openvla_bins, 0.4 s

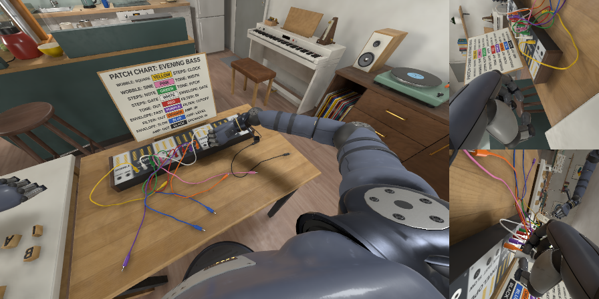R -67 -50 673, -74 -1 68, -50 68 -54, 0, tips 18 36 106, 19 55 107, 7 45 63, -10 43 56, -22 42 51. L -580 129 447, -38 -3 92, -84 42 -33, 10, tips 17 -29 107, 17 -65 107, 6 -43 74, -10 -40 66, -21 -40 59. Base. Camera 605, 0 -63 -78

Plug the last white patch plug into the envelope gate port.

103 129 143 143 118 154 0 128 128 129 128 128 128 128 128 128 128 128 128 128 128 128 128 128 128 128 128 128 28 128 128 128 128 128 128 128 128 128 128 128 128 128 128 128 128 128 128
